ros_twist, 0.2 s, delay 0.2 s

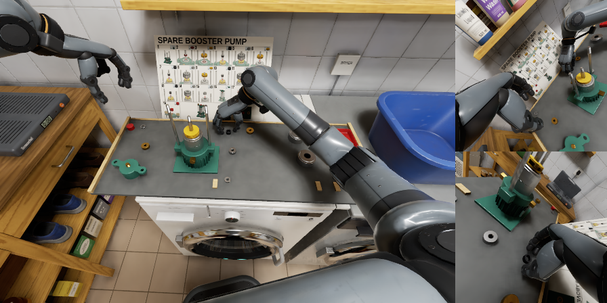R 626 -126 32, 2 0 -100, 17 99 0, 31, tips 17 23 123, 26 71 125, 6 70 125, -13 40 67. L 578 166 275, -1 0 -100, -82 58 1, 52, tips 17 -12 124, 27 -81 125, 6 -81 125, -13 -40 66. Base. Head -12 52. Camera 124 -16 547, 61 -13 -78, -21 -98 0

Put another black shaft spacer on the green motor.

right_twist: {linear: {x: 0.002, y: 0.003, z: -0.004}, angular: {x: 0.00, y: 0.00, z: 0.00}}
right_gripper: {position: 0.027}
right_thumb: {thumb_x: 0.000, thumb_y: 0.013, thumb_z: -0.001}
right_index: {index_x: 0.000, index_y: -0.020, index_z: -0.001}
right_middle: {middle_x: 0.000, middle_y: -0.014, middle_z: -0.001}
right_ring: {ring_x: 0.000, ring_y: 0.000, ring_z: 0.000}
left_twist: {linear: {x: 0.000, y: 0.000, z: 0.000}, angular: {x: 0.00, y: 0.00, z: 0.00}}
left_gripper: {position: 0.053}
left_thumb: {thumb_x: 0.000, thumb_y: 0.000, thumb_z: 0.000}
left_index: {index_x: 0.000, index_y: 0.000, index_z: 0.000}
left_middle: {middle_x: 0.000, middle_y: 0.000, middle_z: 0.000}
left_ring: {ring_x: 0.000, ring_y: 0.000, ring_z: 0.000}
cmd_vel: {linear: {x: 0.000, y: 0.000}, angular: {z: 0.00}}
head: {pan: 0.00, tilt: 0.00}
